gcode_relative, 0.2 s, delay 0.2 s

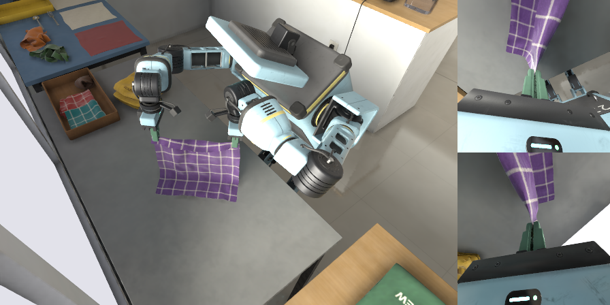R 599 -113 199, 10 4 -99, 65 76 9, 2. L 395 71 201, 3 -4 -100, -66 -75 1, 2. Base. Camera 814 615 954, -38 -53 -76, -81 59 0

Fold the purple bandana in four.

T1 G91 G1 X-12.1 Y-14.2 Z-13.9 A-0.7 B1.9 C0.0 S3.0
T2 G91 G1 X-12.1 Y-14.6 Z-14.8 A0.4 B0.7 C0.0 S3.0
